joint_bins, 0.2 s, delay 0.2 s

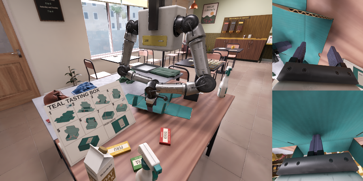R joints 13 16 -108 98 -22 -83 99, 119 14 22, 49 10 -86, -19 98 0, 0. L joints 17 31 -71 109 36 -87 -10, 247 100 78, -17 -3 -99, 97 19 -17, 65. Torso joints 644. Base. Camera 940 521 613, -69 -57 -44, -63 78 -3

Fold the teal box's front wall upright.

128 128 128 128 128 128 128 1 124 129 126 132 124 128 132 107 128 128 128 128
